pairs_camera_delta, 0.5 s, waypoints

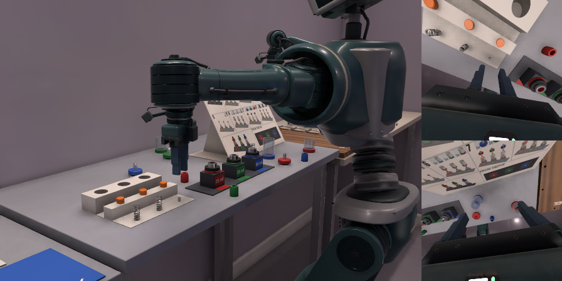R 236 -165 1582, -1 97 22, 61 -17 77, 110. L -80 72 1100, 0 97 22, 38 -21 90, 31. Base. Camera 406, 0 -98 -22

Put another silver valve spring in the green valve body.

R: position x=+0 y=+0 z=+0 rotation rx=+0.0 ry=+0.0 rz=-0.1 | L: position x=-47 y=+37 z=-57 rotation rx=-0.3 ry=+0.0 rz=+0.2 | base forward=+0 left=+0 turn_left=+0.0
